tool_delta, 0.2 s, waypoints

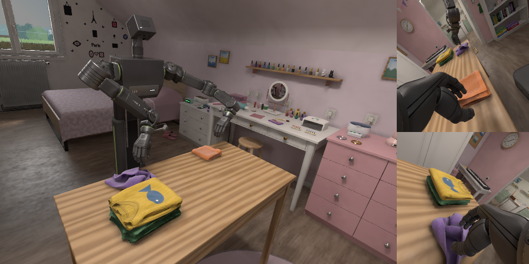R -201 495 844, 7 99 -10, -23 -8 -97, 36, tips 12 15 104, 17 63 105, 4 63 106, -11 64 102, -23 66 92. L 159 485 1189, -12 99 -2, 55 8 83, 32, tips 13 -17 105, 18 -62 105, 3 -62 106, -10 -62 102, -23 -64 92. Base. Camera 1387, 3 37 93, 100 -8 0

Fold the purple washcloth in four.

R500499500500500500501t500500500i500501500m500499500r500500501l500500500 L500501500500500500499t500500500i500500500m500500500l500500500 B500498500
